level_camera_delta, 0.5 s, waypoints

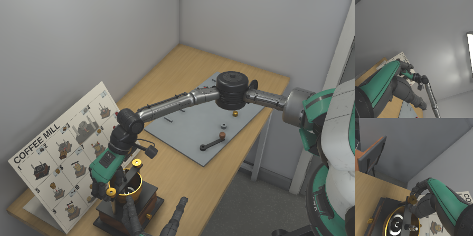R -185 905 655, 0 100 0, -69 0 -72, 20, tips 15 29 124, 23 65 125, 6 64 123, -10 40 62, -21 40 56. L -44 700 480, 6 -17 98, 99 -12 -8, 96, tips 15 12 123, 21 -106 124, 4 -106 125, -13 -107 122, -28 -104 102. Base. Camera 1096, 0 69 73, 100 0 0

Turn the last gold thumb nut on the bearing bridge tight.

R499499497500615500485t503515496i499493499m500495499r500501494l500501496 L499500499500500500500 B500500500
